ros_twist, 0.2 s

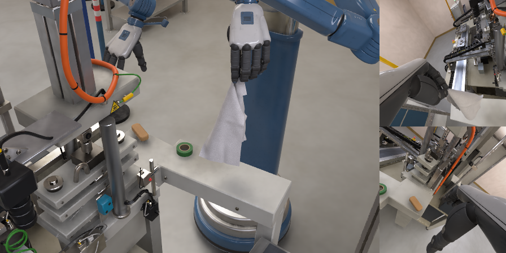R 662 -207 196, 0 0 -100, 100 0 0, 136, tips 21 -15 175, 30 148 177, 6 149 178, -18 150 173, -40 147 146. L 722 302 424, 3 2 -100, -81 -59 -4, 0, tips 22 -62 174, 29 -79 178, 6 -75 177, -18 -72 173, -40 -75 155. Camera 1650 828 1087, -62 -47 -63, -60 80 -1

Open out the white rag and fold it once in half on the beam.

right_twist: {linear: {x: 0.009, y: 0.177, z: 0.025}, angular: {x: 0.63, y: 0.04, z: 0.04}}
right_gripper: {position: 0.136}
right_thumb: {thumb_x: 0.000, thumb_y: 0.020, thumb_z: 0.005}
right_index: {index_x: 0.000, index_y: -0.020, index_z: 0.005}
right_middle: {middle_x: 0.000, middle_y: -0.025, middle_z: 0.000}
right_ring: {ring_x: 0.000, ring_y: -0.025, ring_z: 0.000}
right_little: {little_x: 0.000, little_y: -0.015, little_z: 0.010}
left_twist: {linear: {x: 0.005, y: -0.005, z: 0.005}, angular: {x: 0.00, y: 0.01, z: -0.35}}
left_gripper: {position: 0.000}
left_thumb: {thumb_x: 0.000, thumb_y: 0.000, thumb_z: 0.000}
left_index: {index_x: 0.000, index_y: 0.000, index_z: 0.000}
left_middle: {middle_x: 0.000, middle_y: 0.000, middle_z: 0.000}
left_ring: {ring_x: 0.000, ring_y: 0.000, ring_z: 0.000}
left_little: {little_x: 0.000, little_y: 0.000, little_z: 0.000}
